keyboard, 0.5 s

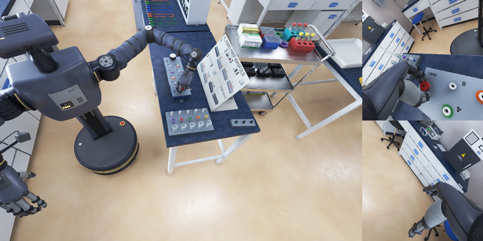R -426 629 73, 0 100 0, 58 0 -82, 96, tips 15 -12 123, 21 106 124, 4 106 125, -13 107 122, -28 104 102. L 76 789 700, 1 100 0, 49 0 87, 29, tips 16 -24 124, 24 -67 125, 6 -68 126, -10 -43 57, -22 -41 51. Base. Camera 1663, 8 86 51, 100 -9 0

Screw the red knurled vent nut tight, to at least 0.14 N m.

L> s1 q55 z5 thumb 0 -1 0 ring 0 1 5 little 1 1 5
